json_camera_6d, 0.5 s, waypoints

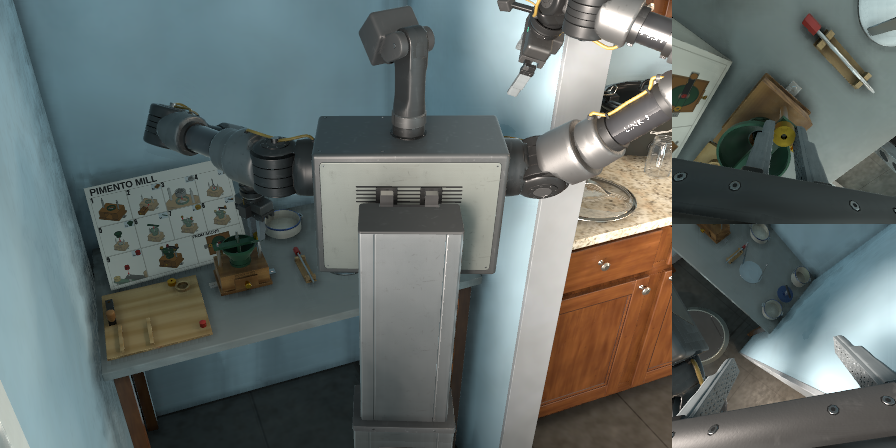R 370 -318 1348, -15 41 90, 26 -86 43, 110. L -224 28 1891, 3 83 55, 74 35 -57, 22. Base. Camera 1201, -3 -83 -55
{"right": {"position": [0.370, -0.318, 1.348], "rotation": [-0.955, -0.295, -0.022, 0.257, -0.864, 0.433], "gripper": 0.110}, "left": {"position": [-0.224, 0.028, 1.891], "rotation": [0.668, -0.427, 0.609, 0.743, 0.348, -0.572], "gripper": 0.022}, "base": [0.000, 0.000, 0.000]}

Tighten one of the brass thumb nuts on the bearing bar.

{"right": {"position": [0.370, -0.318, 1.347], "rotation": [-0.955, -0.295, -0.022, 0.257, -0.864, 0.432], "gripper": 0.110}, "left": {"position": [-0.224, 0.027, 1.891], "rotation": [0.956, 0.136, -0.261, -0.293, 0.532, -0.794], "gripper": 0.000}, "base": [0.000, 0.000, 0.000]}
